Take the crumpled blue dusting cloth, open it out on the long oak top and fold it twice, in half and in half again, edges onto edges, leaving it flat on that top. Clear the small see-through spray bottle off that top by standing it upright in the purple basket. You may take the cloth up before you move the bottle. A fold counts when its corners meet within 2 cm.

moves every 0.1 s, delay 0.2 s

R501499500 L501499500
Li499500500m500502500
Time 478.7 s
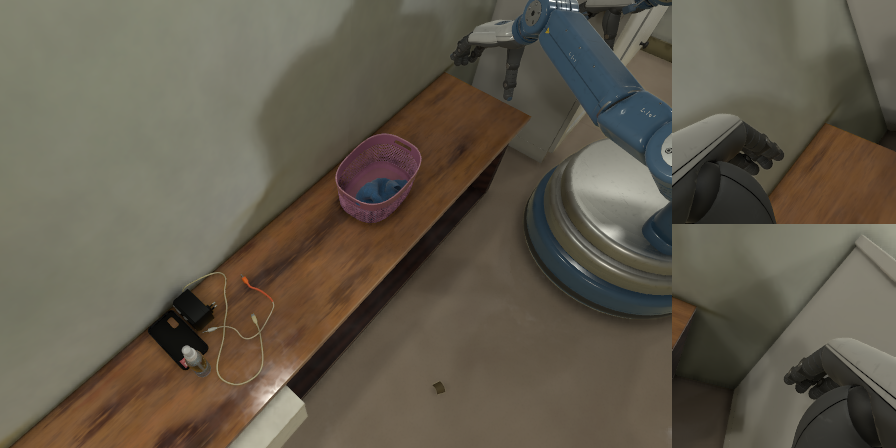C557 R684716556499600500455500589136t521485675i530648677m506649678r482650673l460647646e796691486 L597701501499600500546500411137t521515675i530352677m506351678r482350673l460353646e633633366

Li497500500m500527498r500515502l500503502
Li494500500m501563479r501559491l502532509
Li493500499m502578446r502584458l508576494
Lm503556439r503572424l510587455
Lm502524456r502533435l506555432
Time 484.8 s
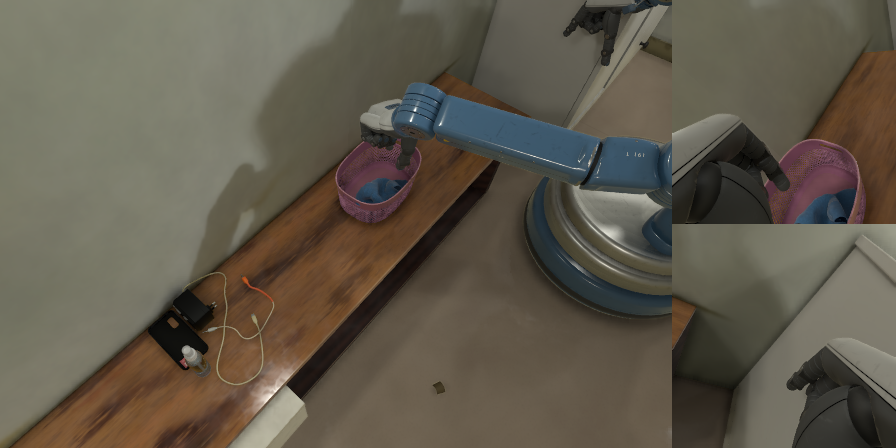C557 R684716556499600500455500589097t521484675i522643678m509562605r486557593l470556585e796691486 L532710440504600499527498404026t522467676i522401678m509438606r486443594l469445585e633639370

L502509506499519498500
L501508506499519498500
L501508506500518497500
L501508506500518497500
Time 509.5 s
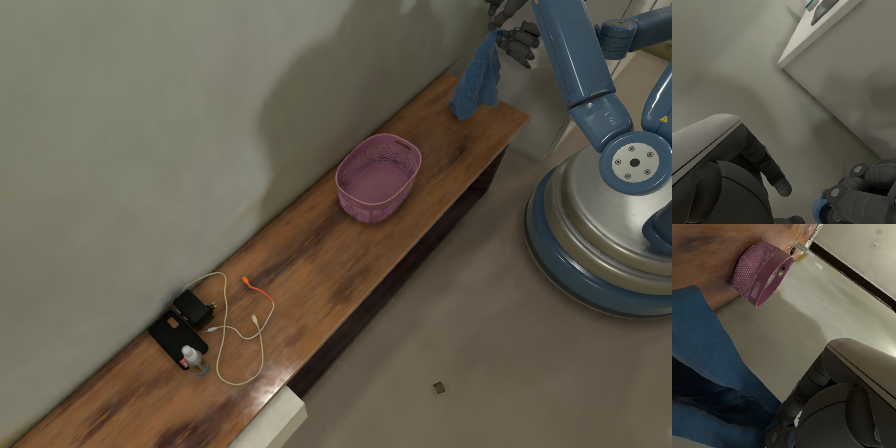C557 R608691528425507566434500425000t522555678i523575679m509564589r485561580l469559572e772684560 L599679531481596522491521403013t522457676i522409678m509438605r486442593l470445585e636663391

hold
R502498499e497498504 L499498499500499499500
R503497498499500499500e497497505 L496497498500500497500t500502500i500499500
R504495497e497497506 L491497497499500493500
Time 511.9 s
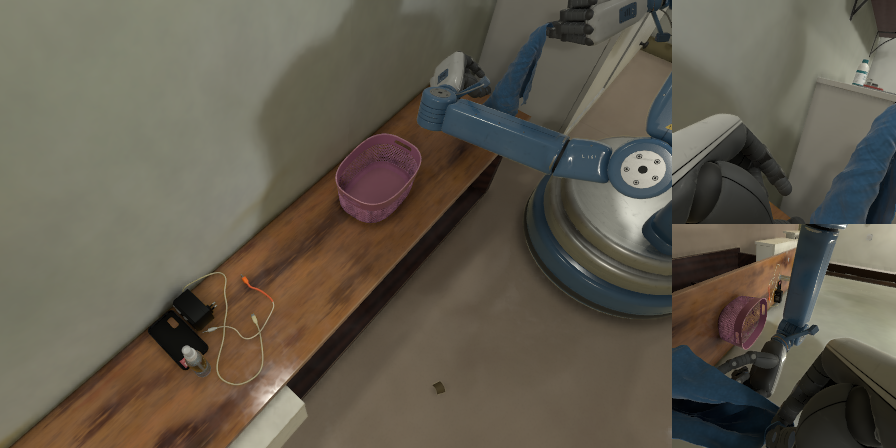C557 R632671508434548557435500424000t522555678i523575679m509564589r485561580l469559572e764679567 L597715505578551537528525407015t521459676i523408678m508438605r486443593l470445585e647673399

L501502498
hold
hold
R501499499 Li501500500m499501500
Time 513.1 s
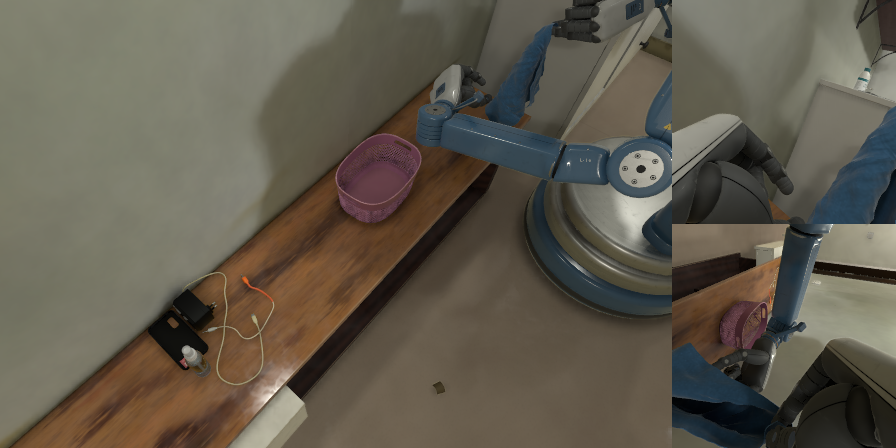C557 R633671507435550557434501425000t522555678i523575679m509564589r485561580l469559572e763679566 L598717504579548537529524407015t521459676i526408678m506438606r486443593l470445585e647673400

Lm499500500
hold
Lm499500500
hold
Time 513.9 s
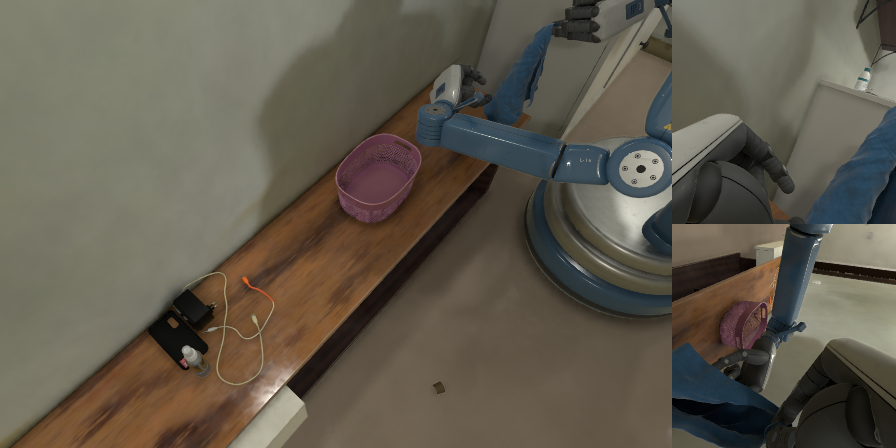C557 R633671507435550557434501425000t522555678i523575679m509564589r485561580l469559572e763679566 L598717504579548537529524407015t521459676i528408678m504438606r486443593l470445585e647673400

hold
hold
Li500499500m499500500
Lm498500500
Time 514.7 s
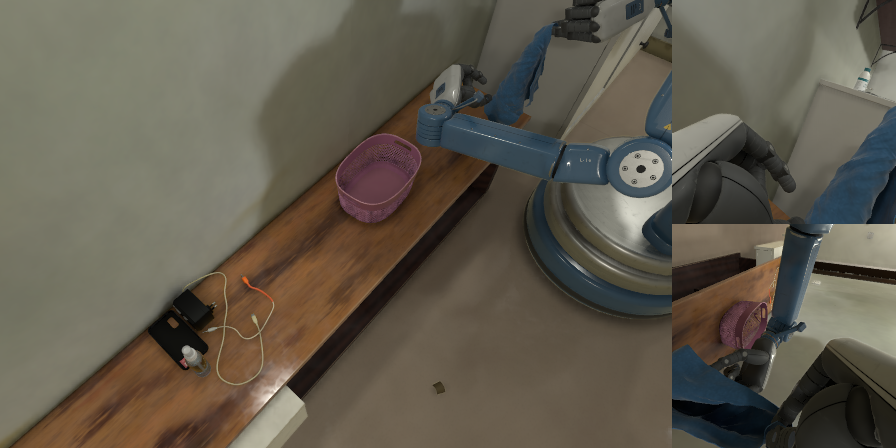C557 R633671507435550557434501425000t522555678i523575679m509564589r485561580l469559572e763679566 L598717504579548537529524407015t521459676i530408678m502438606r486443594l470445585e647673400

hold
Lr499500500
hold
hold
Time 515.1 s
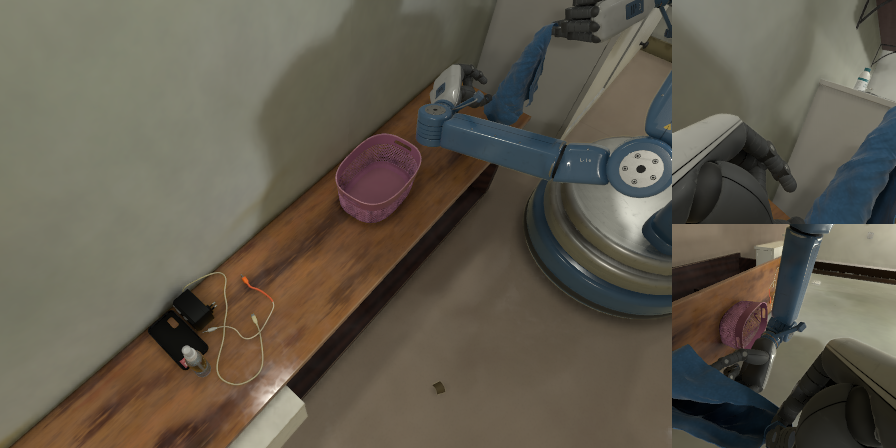C557 R633671507435550557434501425000t522555678i523575679m509564589r485561580l469559572e763679566 L598717504579548537529524407015t521459676i531408678m501439606r486443594l470445585e647673400

hold
hold
hold
hold
hold
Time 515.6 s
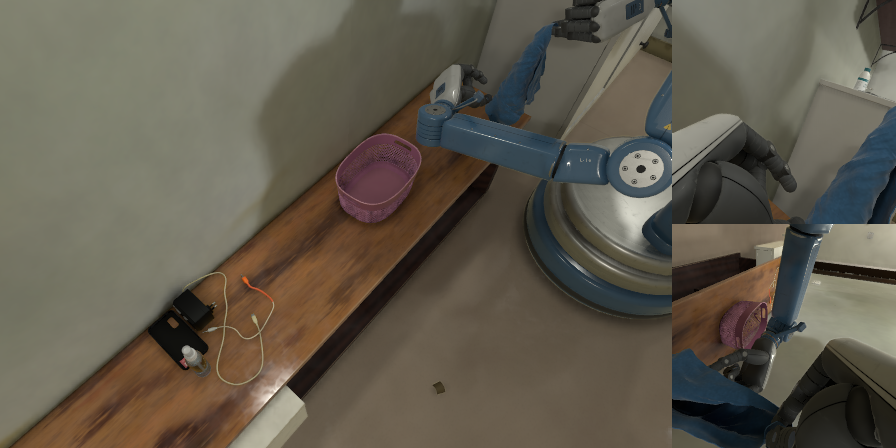C557 R633671507435550557434501425000t522555678i523575679m509564589r485561580l469559572e763679566 L598717504579548537529524407015t521459676i531408678m501439606r485443594l469445585e647673400

Lr499500500
hold
hold
Lr499500500
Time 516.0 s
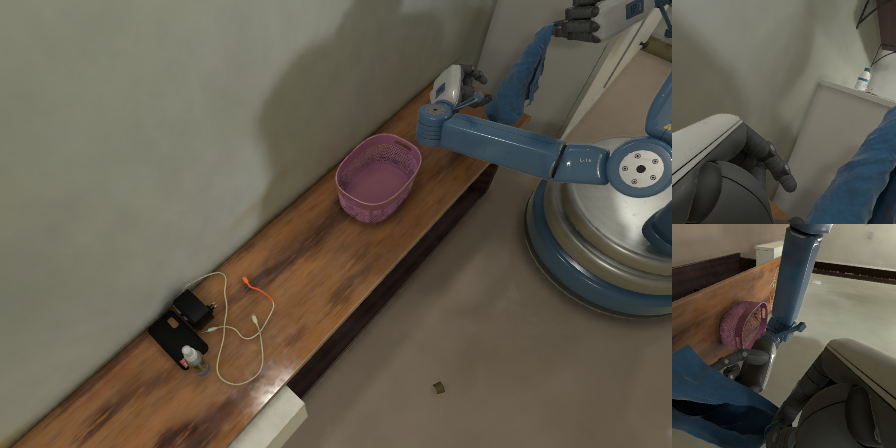C557 R633671507435550557434501425000t522555678i523575679m509564589r485561580l469559572e763679566 L598717504579548537529524407015t521459676i531408678m501439605r484443594l469445585e647673400

Lr500500501
Lr500500501
Lr501500500
hold
Lr499500500
Lr499500500
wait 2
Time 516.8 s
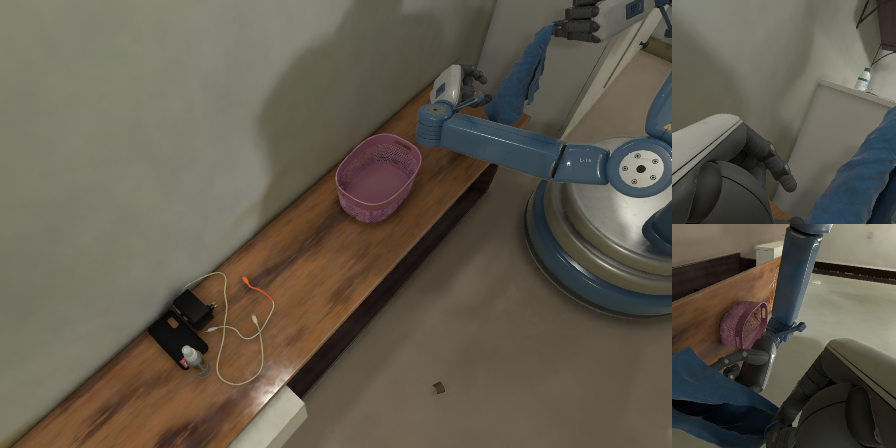C557 R633671507435550557434501425000t522555678i523575679m509564589r485561580l469559572e763679566 L598717504579548537529524407015t521459676i531408678m501439605r484443594l469445585e647673400

hold
hold
hold
hold
hold
hold
hold
hold
Lr501500500
hold
hold
Lr499500500
hold
hold
hold
hold
hold
hold
Lr501500500
hold
hold
Lr499500500
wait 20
Lr501500500
hold
hold
hold
hold
hold
hold
hold
hold
hold
hold
Lr499500500
hold
hold
hold
hold
hold
Lr501500500
hold
hold
Lr499500500
hold
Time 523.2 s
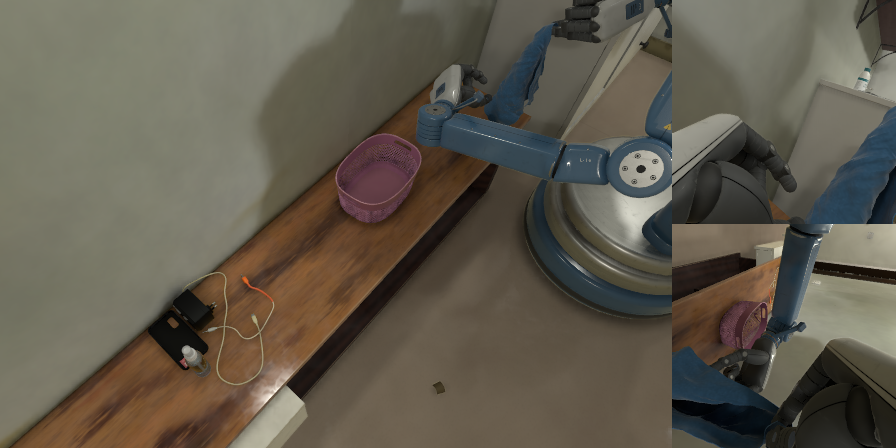C557 R633671507435550557434501425000t522555678i523575679m509564589r485561580l469559572e763679566 L598717504579548537529524407015t521459676i531408678m501439606r484443594l469445585e647673400

hold
hold
hold
Lr501500500
hold
hold
Lr499500500
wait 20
Lr501500500
hold
hold
hold
hold
hold
hold
hold
hold
hold
hold
hold
Lr499500500
hold
hold
hold
hold
hold
hold
hold
hold
hold
hold
hold
hold
hold
hold
Li498496500m500499500r501500500
L504498497499498500500t500499500i498497500
L507498494498496500500
L513497488496494499500
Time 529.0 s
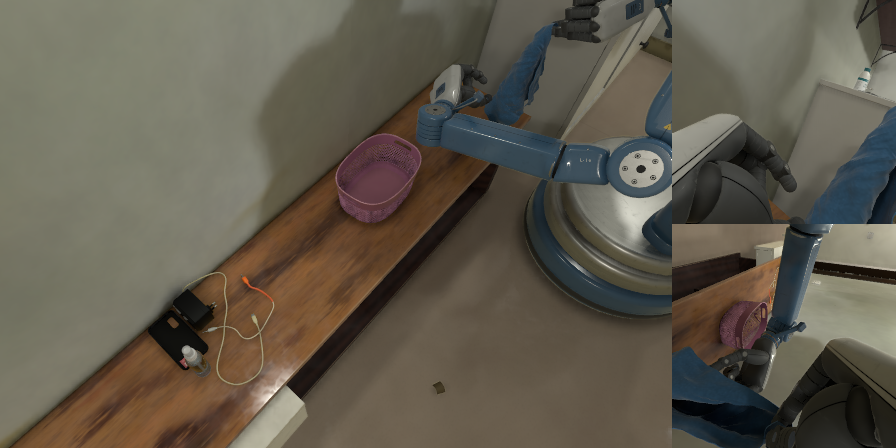C557 R633671507435550557434501425000t522555678i523575679m509564589r485561580l469559572e763679566 L598717504579548537529524407016t521459676i531406678m501439605r484443594l469445585e647673399

L517497484495492498500i499504500
L522496480493489498500t500498500i499497500r500500499l501500499
L525496478493487497500t500492498i500503498m500500497r500499497l501500497
L526496477492486497500t500501500i499497500m500499500r500499500l501500500
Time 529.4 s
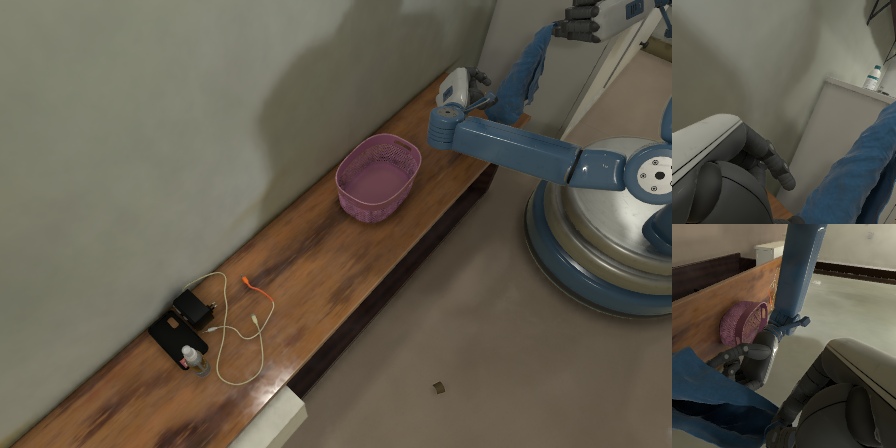C557 R633671507435550557434500425000t522555678i523575679m509564589r485561580l469559572e763679566 L603716500577549542538518409015t522458676i530405678m501439605r485443594l469445585e659671390

L526497477492486497500i499502500m500500501r500500501
L524496479493488497500t500504501i499500501
L521496482494490498500t500494499i500501499m499500499r500500499l501500499
L515497487496493498500t501486497i501507498m500500496r500500496l501500496
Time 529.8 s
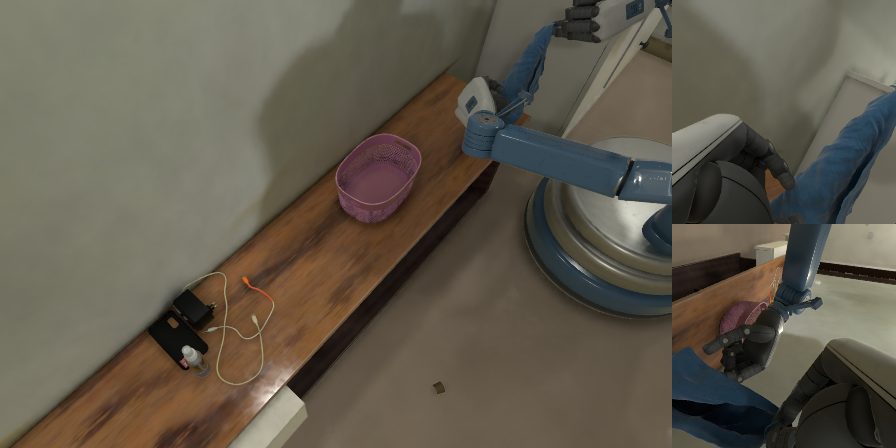C557 R633671507435550557434500425000t522555678i523575679m509564589r485561580l469559572e763679566 L612715491569552550555506417016t521458676i530404678m501438605r485443594l469445584e678664379

L510498492498495499500t501482495i501512496m500501495l501499496
R501499500 L505499496499498499500m500501495r500500496l501499496
L502499499i500507498m500501495r500499496l501499496
Lt499517505i498485504m499499505r500500504l500501504
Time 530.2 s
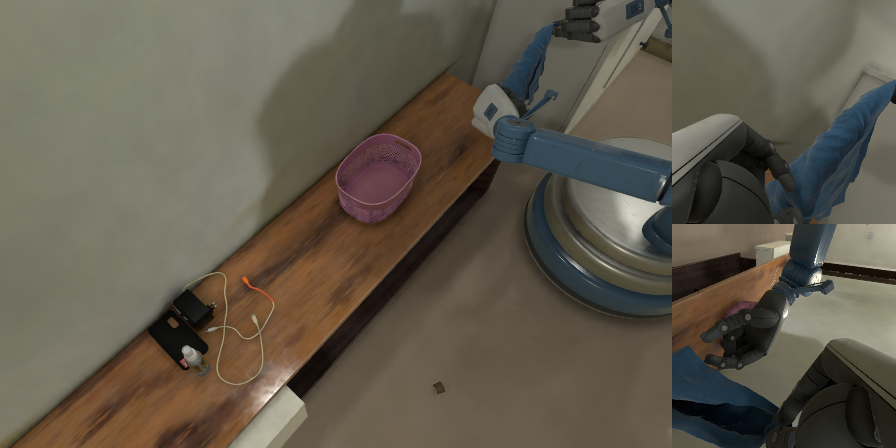C557 R633671507435550557434501425000t522555678i523575679m509564589r485561580l469559572e763679566 L618715487565554554563501422000t522443673i531413675m501439601r485443590l470444581e687661376

Li496487504
Lt499516504i496493503
Lt500504500i497499500m500499502l501500502
Lt501493498i499504498m500499499r500499498l501499499
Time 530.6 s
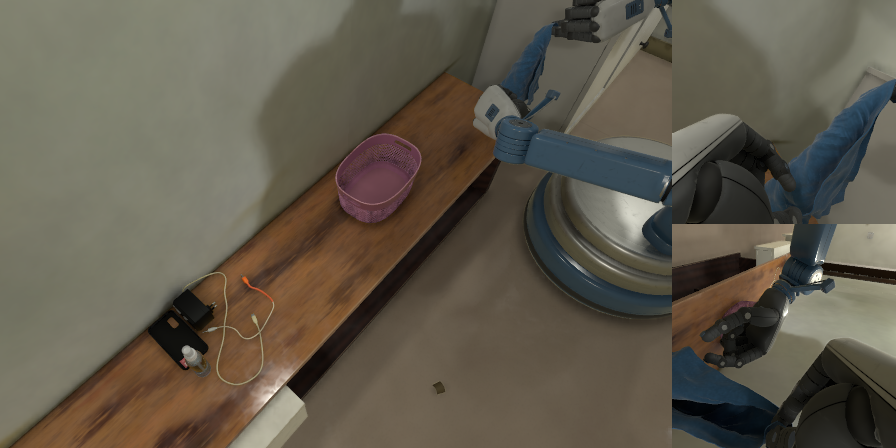C557 R633671507435550557434501425000t522555678i523575679m509564589r485561580l469559572e763679566 L618715487566553553563500422014t522455676i530402678m501439604r485443593l469445584e687661376

Lt500501500i498498499m500499502r500500501l501500500
Li498501500r500500501
Li498504501
hold
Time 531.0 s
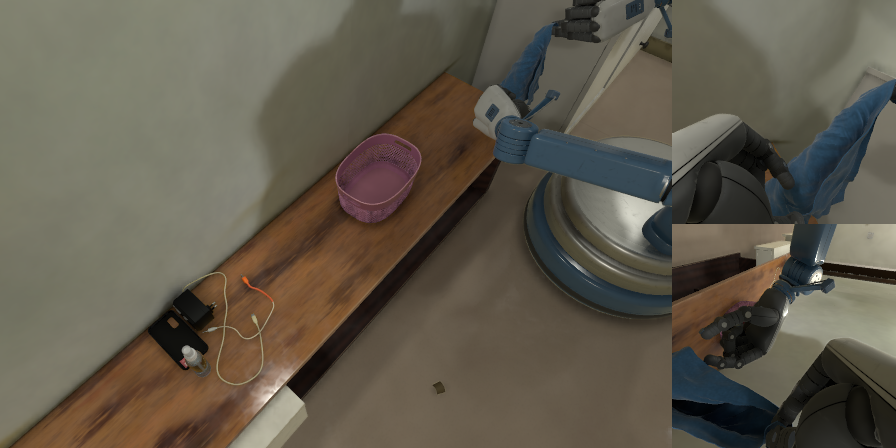C557 R633671507435550557434501425000t522555678i523575679m509564589r485561580l469559572e763679566 L618715487566553553563500422015t522456676i529401678m502439604r485443594l469445584e687661376

Li499508499
Lt500496499i499501498m499498501
Lt501489497i500508497m500499498r500499497l501499497
Lt502483495i501513496m500500496r500500496l501499496
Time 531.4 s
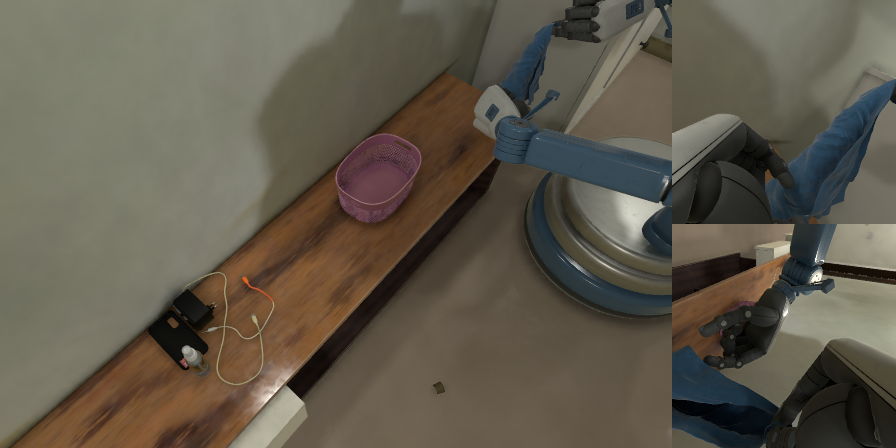C557 R633671507435550557434501425000t522555678i523575679m509564589r485561580l469559572e763679566 L618715487566553553563500422014t521456676i530403677m501439604r485443594l469445584e687661376

Lt501485496i501514497m500501495r500500496
Li500509498m500501495r500499496l501499496
Lm500501495r500499496
Lt500499500i499502500m500500495r500499496l501499497
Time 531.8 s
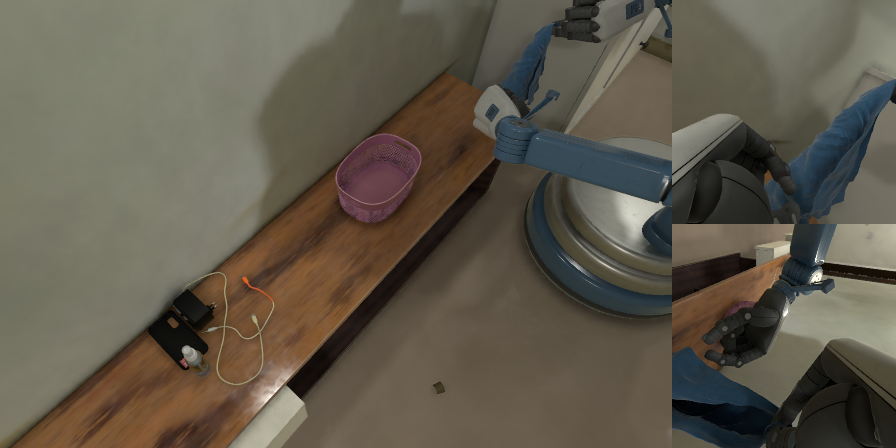C557 R633671507435550557434501425000t522555678i523575679m509564589r485561580l469559572e763679566 L618715487566553553563500422000t523440672i531416674m501440599r485443589l470444580e687661376

Li498502500m500500495r500499496l500499497
Lt499523505i497488504m499498507r500500504l500501503
Lt499525505i497485504m498498508
Li497487503m499500506
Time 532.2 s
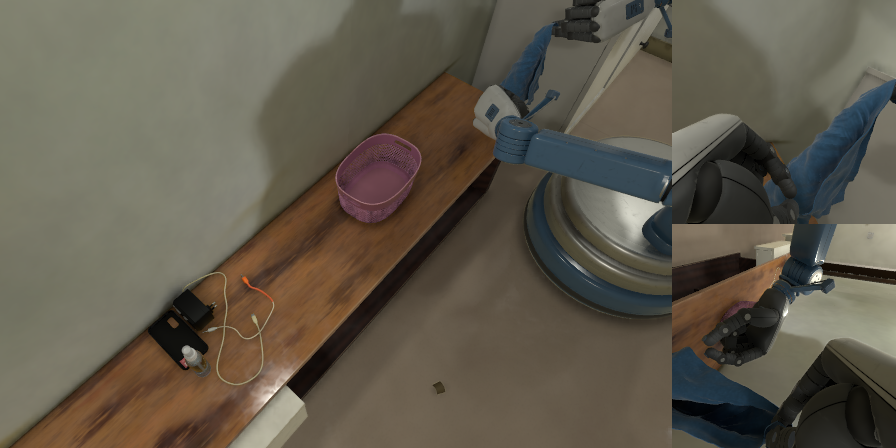C557 R633671507435550557434501425000t522555678i523575679m509564589r485561580l469559572e763679566 L618715487566553553563500422000t522443673i529415675m502440595r485442585l469442577e687661376

Lm499500503r500500503l501500502
Lm500500503r499500503l501500502
Ll501500502
Lm500499503l501500502
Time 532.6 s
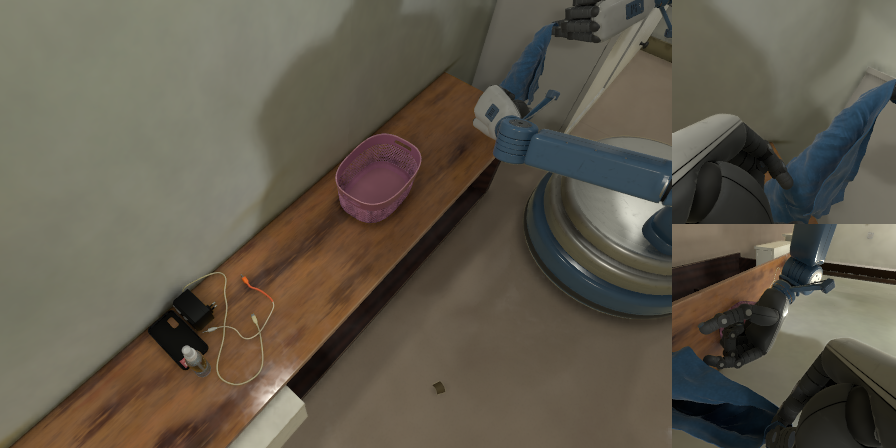C557 R633671507435550557434501425000t522555678i523575679m509564589r485561580l469559572e763679566 L618715487566553553563500422023t522464677i527401679m501440601r485443592l469444582e687661376

Li499502500m499499502l501501502
Lr500500501
Lm499499502
L502499500t500496500i497501499m500498503
L505500500t500495500i497505499
L509500500t500495500i498509499
L513501502t500496500
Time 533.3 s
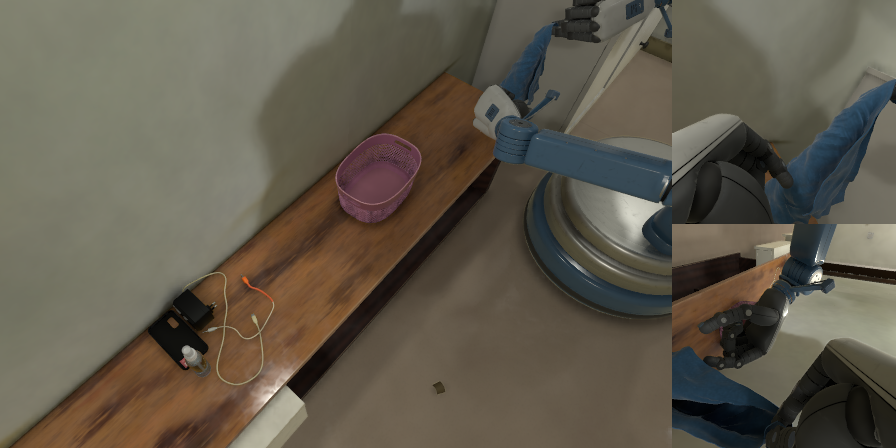C557 R633671507435550557434501425000t522555678i523575679m509564589r485561580l469559572e763679566 L618715487566553553563500422022t522463677i528400679m501440603r484443594l469445585e687661376

L516502504t499496500i498510500
L517503507t500499499i499500499
L515503509t500492498i499508497m500497501r500500497l501500498
L513502510t500499500i498504499m500497504r500500499l501500500
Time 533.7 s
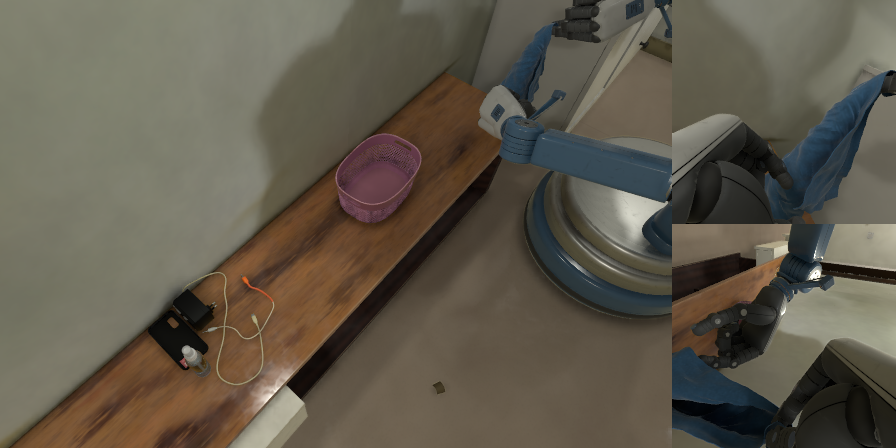C557 R633671507435550557434501425000t522555678i523575679m509564589r485561580l469559572e763679566 L623716488566553553563500422015t521457677i527401679m501441602r484443594l469445585e691660376

L510501509i498507500r500501500
L506501506i499507500m500498504r500500501
L504501503i499510499
L502500501t500496499i499504498m500497502r500500499l501500500
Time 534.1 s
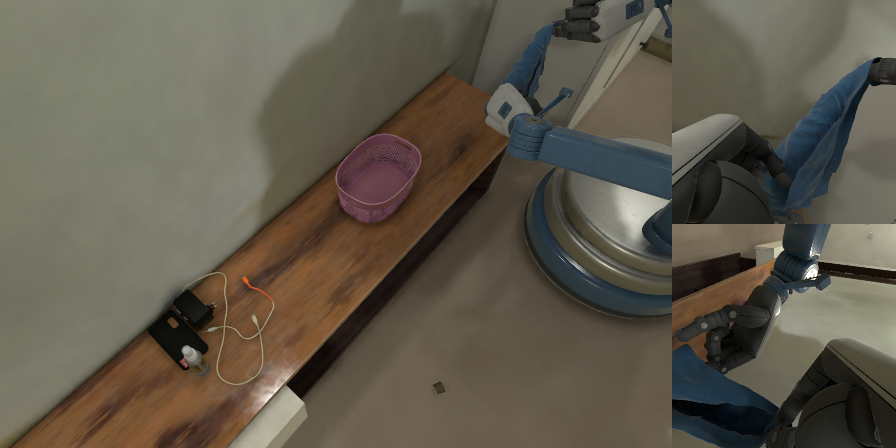C557 R633671507435550557434501425000t522555678i523575679m509564589r485561580l469559572e763679566 L628717492566553553563500422014t521456676i528401679m501441602r484443594l469445584e694661377

Lt501487496i500512496m500498499r500499496l501499497
Lt502480494i502520494m500499497r500500496l501499496
Lt502483494m500501495r500500496l502499496
Lt501490497m501501495r500499496l501499496
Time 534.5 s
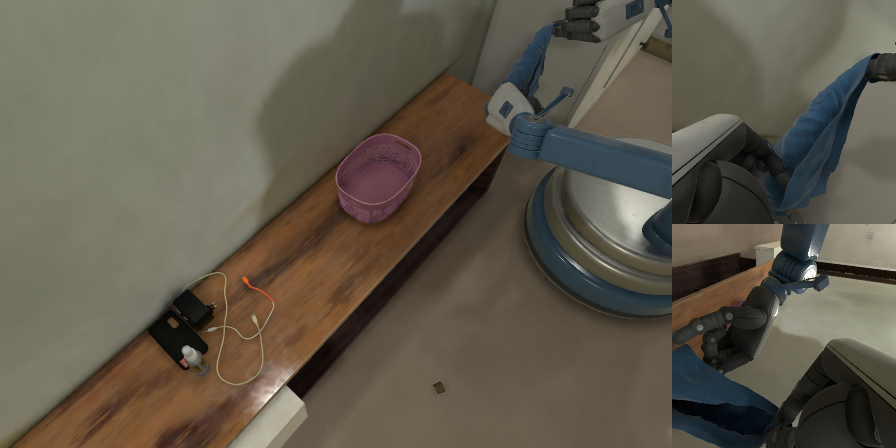C557 R633671507435550557434501425000t522555678i523575679m509564589r485561580l469559572e763679566 L628717492566553553563500422000t522444673i529410676m501440600r484442591l469444582e694662377

Li498505499m502500495r500499496
Lt500495499m503500496r500499496l500499497
Lt500494498i497506498m503499497r500499496l500499497
Lt501493498i498508498m503499497r500499496l500499497
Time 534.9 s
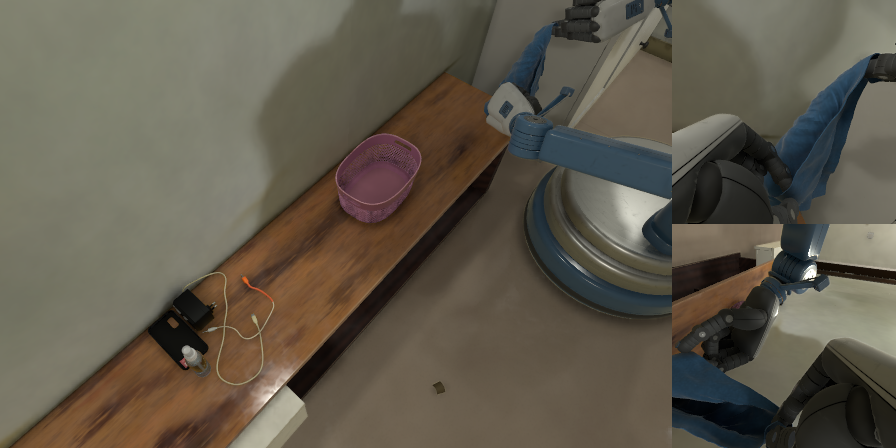C557 R633671507435550557434501425000t522555678i523575679m509564589r485561580l469559572e763679566 L628717492566553553563500422000t523438672i529417674m502440595r485442587l469443578e694662377

Lm503499498r500499496l501499497
Lt502493498i499509498m502498498r500499496l501499497
Lt502491497i499510497m502498498r500499497
Lt503490497r500498498
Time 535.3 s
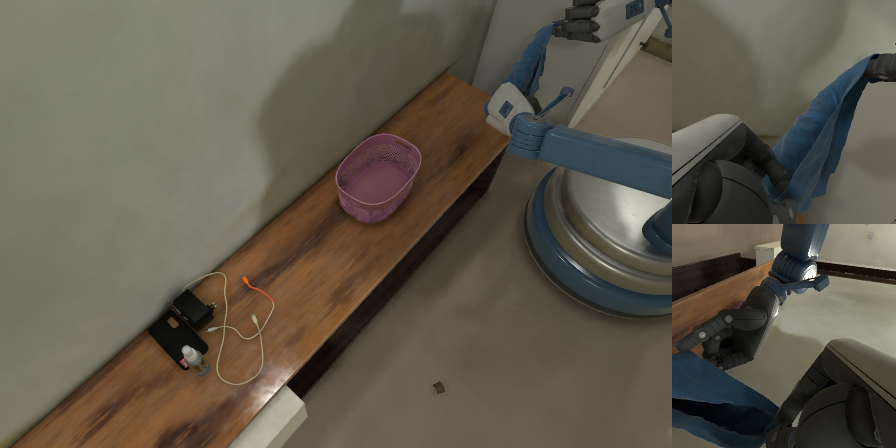C557 R633671507435550557434501425000t522555678i523575679m509564589r485561580l469559572e763679566 L628717492566553553563500422000t521438672i527417675m506439592r485441582l469441574e694661377

Lt503489497i500511496m501498498
Li500511496r500498499
Li500512496
L500498500t504489496
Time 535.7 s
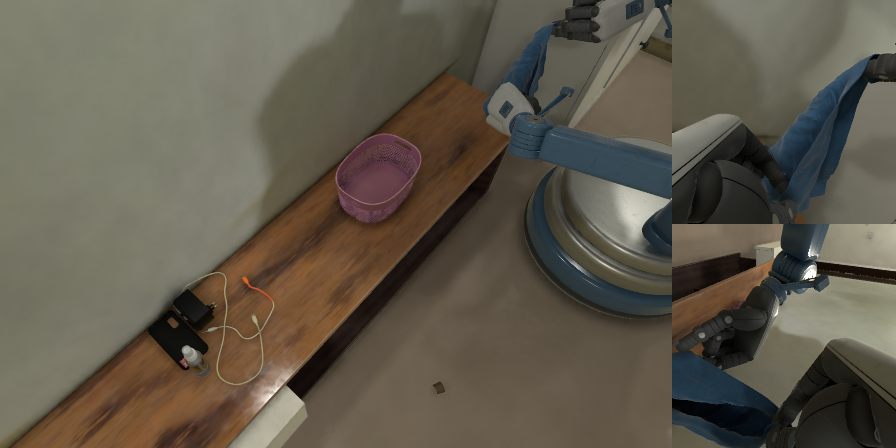C557 R633671507435550557434501425000t522555678i523575679m509564589r485561580l469559572e763679566 L628717492566553553563500422000t519438673i525417676m508436589r485439580l469441572e694661377

R502499501 L496495501499502502500m501500500
R503500502499500500500 L490490503499505503500t504488496i501513496
R505501504 L483485505498509505500
R506502506 L477480507497512506500i501514495
R507503508499500499500 L471475509496514508500t505487496
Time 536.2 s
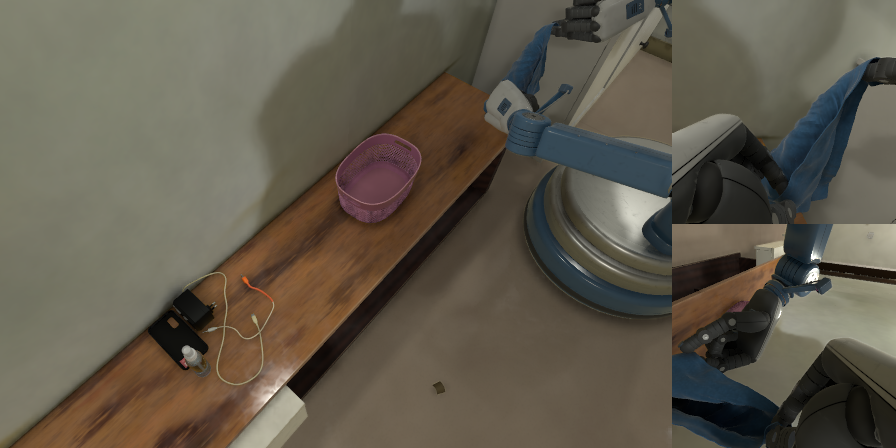C557 R633671508435550557434500425000t522555678i523575679m509564589r485561580l469559572e764679566 L625715493567555550559501420000t519438673i524417676m509436588r485439580l469441572e686661376

R508503509 L469472511496516509500
R508503508498500499500 L469472512496517509500i502515495
R508503508 L473474514496516510500t505487495
R508504509498501500500 L479478518497516511500
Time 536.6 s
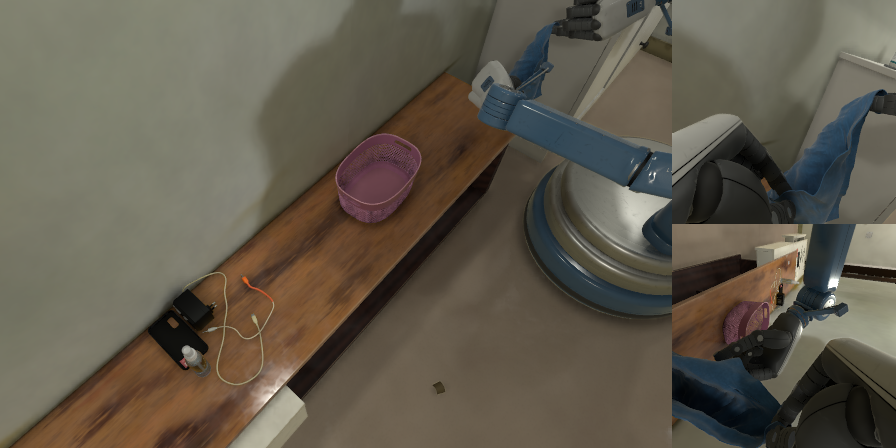C557 R636672511436552556434500425000t522555678i523575679m509564589r485561580l469559572e768679569 L614706496569565533542502409000t518437673i523417676m509436588r485439580l469441572e660659376

R508504509497502501500 L486481522498515512500
R507505509496502501500 L491483527499515512500
R506504509496503501500 L495485530500514512500
R506504509496503502500 L497486531501514513500
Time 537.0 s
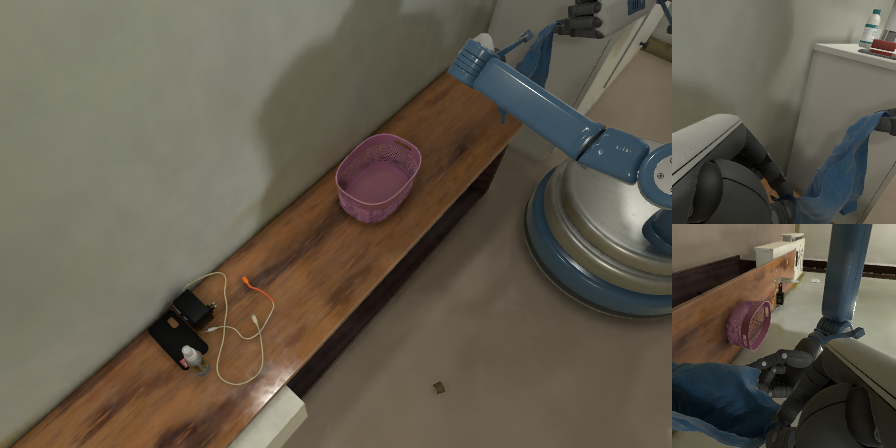C557 R639675515436554555433496426000t522555678i523575679m509564589r485561580l469559572e774679571 L605698504562577513518502402000t518437673i523417676m509436588r485439580l469441572e638656382

R507504509496503502500 L498486531501514513500
R507504509496503502500 L498486531501514513500
R506504509496503502500 L498486531501514514500
R506505509496503502500 L498487531501513513500
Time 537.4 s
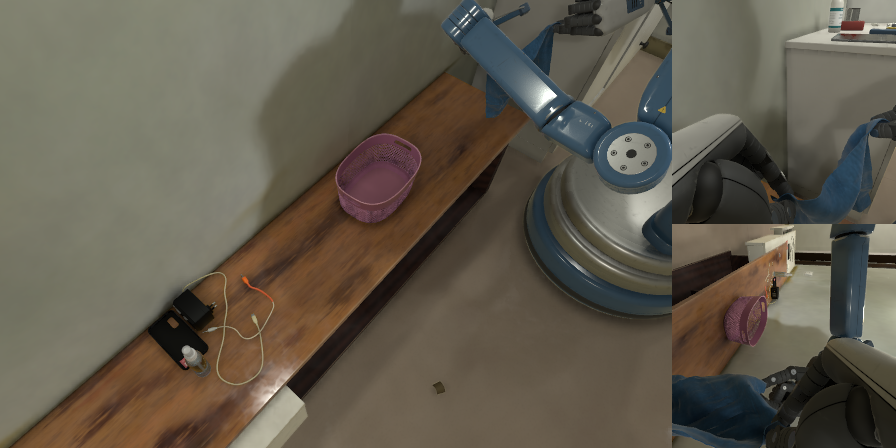C557 R641677518437556554430491429000t522555678i523575679m509564589r485561580l469559572e781681570 L603694515551586503499503400000t518437673i523417676m509436588r485439580l469441572e621653391

R506504509496503502500 L499487531501513513500
R507505510496503502500 L501488532502513513500
R507505510496503502500 L504490532503513514500
R507507511496503502500 L507493534505513514500
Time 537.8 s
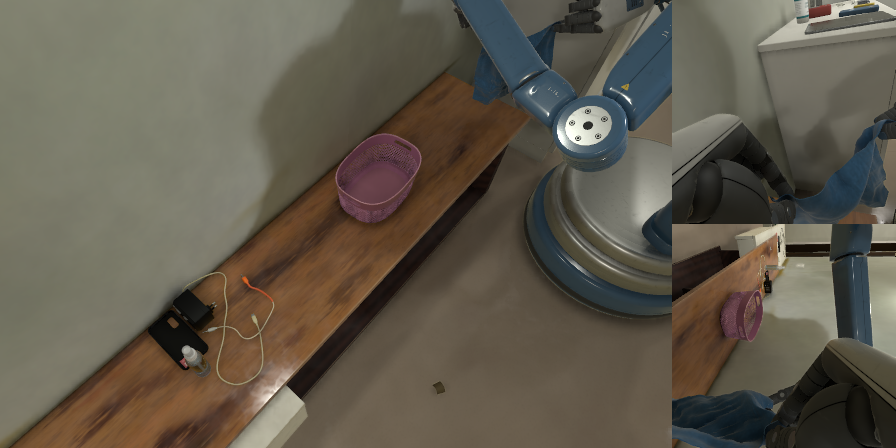C557 R643679523439558553427484433000t522555678i523575679m509564589r485561580l469559572e787682569 L600690529532595493477501403000t518437673i523417676m509436588r485439580l469441572e606649402

R507508512496503502500 L511496535506512513500
R508509513495504502500 L515499536508512513500
R509509514495504502500 L518501536509511513500
R508509513495504502500e518500498 L520502537510511513500
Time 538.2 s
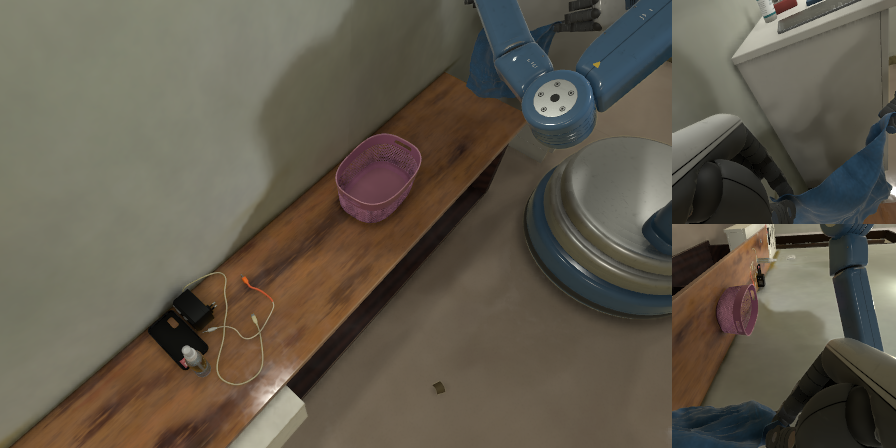C557 R645682527439560553425480437000t522555678i523575679m509564589r485561580l469559572e795682568 L602688541515599494461500408000t518437673i523417676m509436588r485439580l469441572e598648414

R508509514495504502500e518500498 L520502537510511513500
R508509514495504503500e518501496 L520502537509512513500
R508510513495504502500e518501495 L519502536509511513500
R507509511496504502500e515501495 L518502533509510511500
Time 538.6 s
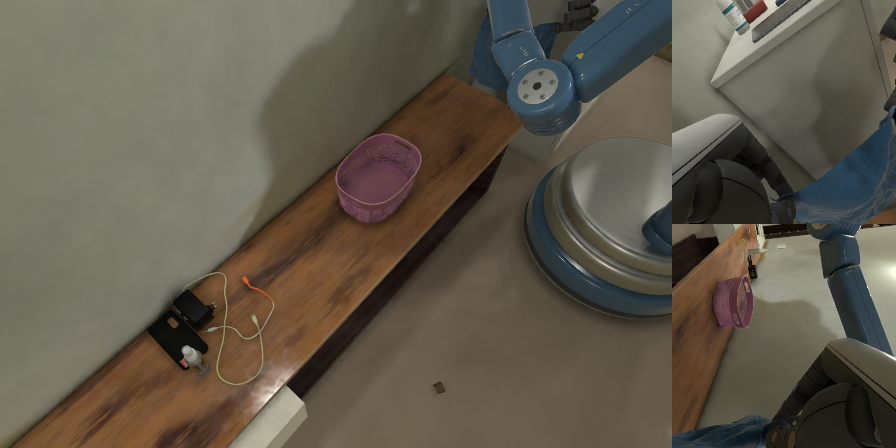C557 R648687533441563551422472444000t522555678i523575679m509564589r485561580l469559572e803683567 L608690558494600505445501417000t518437673i523417676m509436588r485439580l469441572e597653426

R506506510497503502500e512500495 L514502526508508509500
R505505507498502501500 L511501518506506506500
R503502504499501501500 L507500511504504504500
L504499505
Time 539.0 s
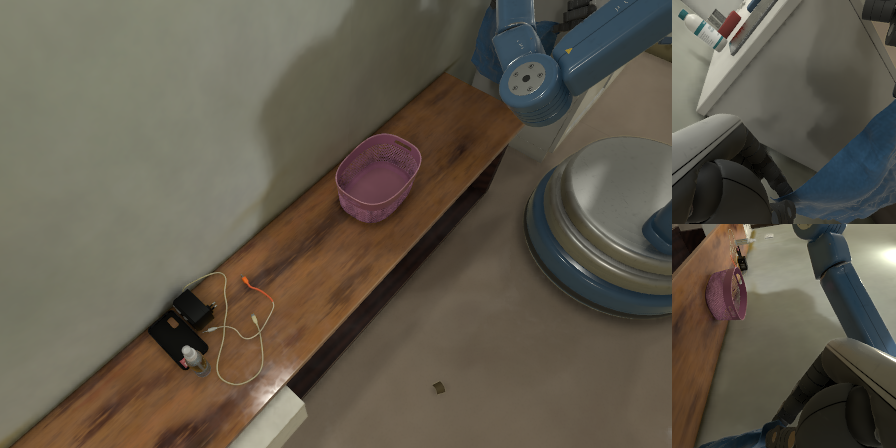C557 R651690537442564550420468448000t522555678i523575679m509564589r485561580l469559572e808683565 L612691569482597514436500423000t518437673i523417676m509436588r485439580l469441572e598657435

R501499500500501500500
L502499500
hold
hold
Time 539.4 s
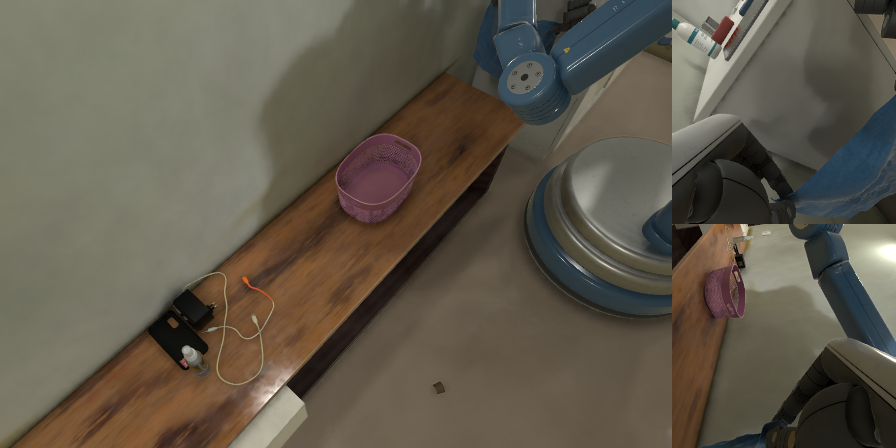C557 R651690538442564550420467450000t522555678i523575679m509564589r485561580l469559572e809683564 L613691571480597517434500425000t518437673i523417676m509436588r485439580l469441572e598658435

hold
hold
hold
hold
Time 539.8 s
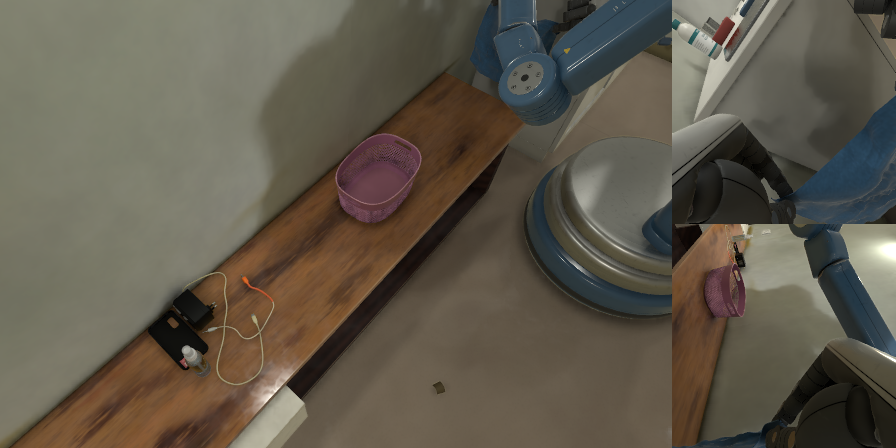C557 R651690538442564550420468450000t522555678i523575679m509564589r485561580l469559572e809683564 L613691571480597517434500425000t518437673i523417676m509436588r485439580l469441572e598658435

hold
hold
hold
hold
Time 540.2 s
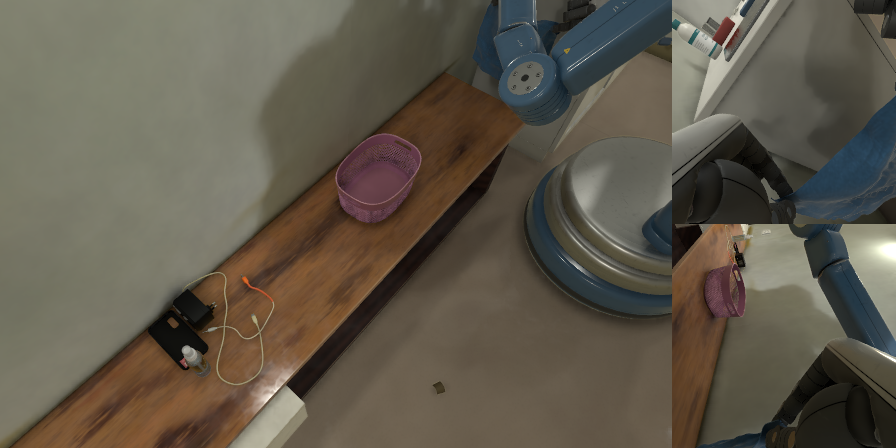C557 R651690538442564550420468450000t522555678i523575679m509564589r485561580l469559572e809683564 L613691571480597517434500425000t518437673i523417676m509436588r485439580l469441572e598658435

hold
hold
hold
hold
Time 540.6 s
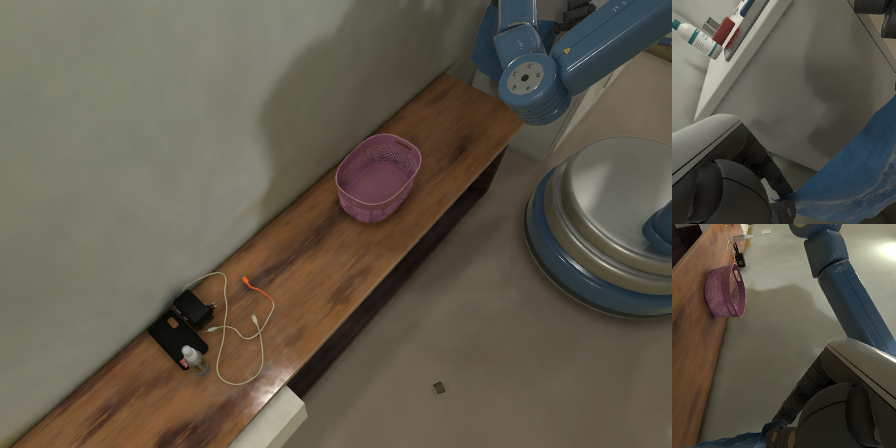C557 R651690538442564550420468450000t522555678i523575679m509564589r485561580l469559572e809683564 L613691571481597517434500425000t518437673i523417676m509436588r485439580l469441572e598658435

hold
hold
hold
hold
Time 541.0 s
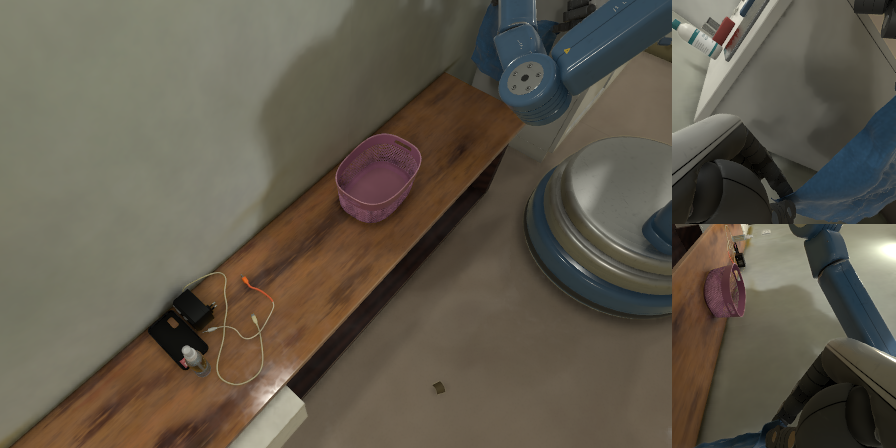C557 R651690538442564550420468450000t522555678i523575679m509564589r485561580l469559572e809683564 L613691571481597517434500425000t518437673i523417676m509436588r485439580l469441572e598658435

hold
hold
hold
hold
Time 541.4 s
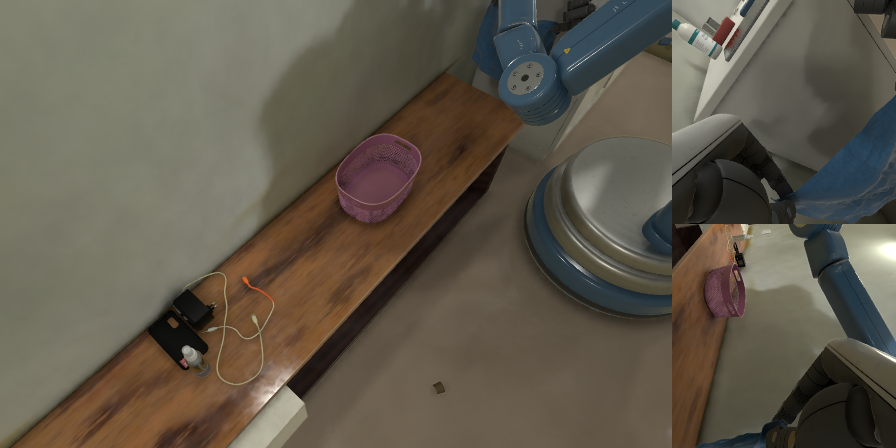C557 R651690538442564550420468450000t522555678i523575679m509564589r485561580l469559572e809683564 L613691571481597517434500425000t518437673i523417676m509436588r485439580l469441572e598658435

hold
hold
hold
hold
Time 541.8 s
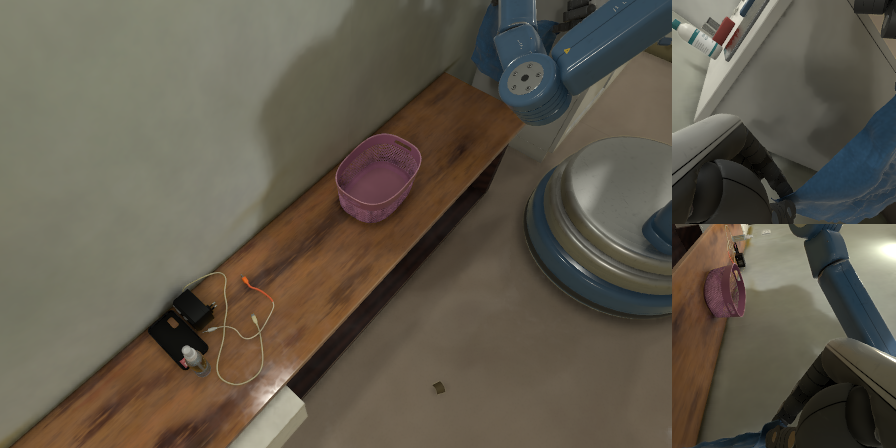C557 R651690538442564550420468450000t522555678i523575679m509564589r485561580l469559572e809683564 L613691571480597517434500425000t518437673i523417676m509436588r485439580l469441572e598658435

hold
R501505500 L501504500
R502513501 L500512501
R502525502 L500524501
R501533502 L499533502
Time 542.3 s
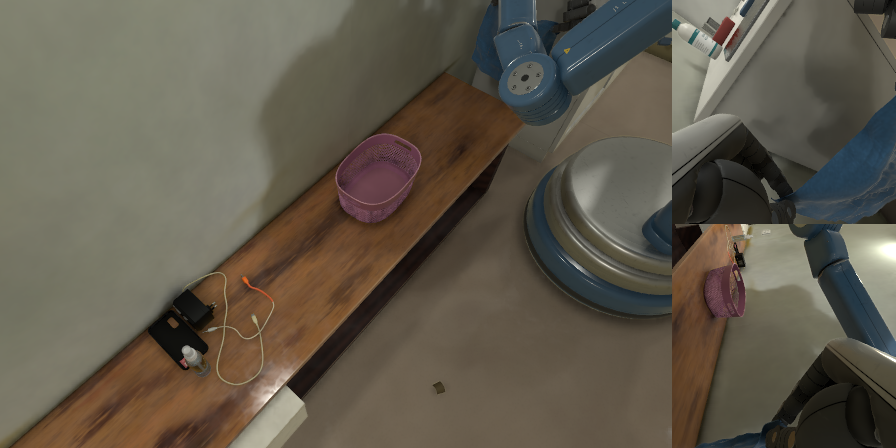C557 R651692538442564550420468450000t522555678i523575679m509564589r485561580l469559572e809683563 L613692571481597517434500425000t518437673i523417676m509436588r485439580l469441572e599658435

R501543502 L497542502
R500548500500499500500 L495545501e515513497
R496546495500498499500 L492544496
R490540489500497498500 L488539489
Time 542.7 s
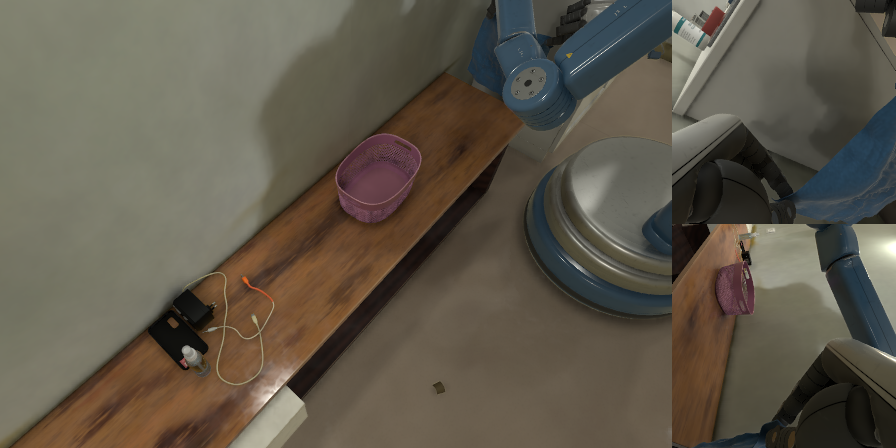C557 R651706539443564551420468450000t522555678i523575679m509564589r485561580l469559572e814685558 L612707572481597517434500425000t518437673i523417676m509436588r485439580l469441572e603662434

R484531482500497498500 L482531481
R479526476500496497500 L479526475
R477522471501495496500e466504500 L475522472
R475520471501495495500 L475522471500499500500
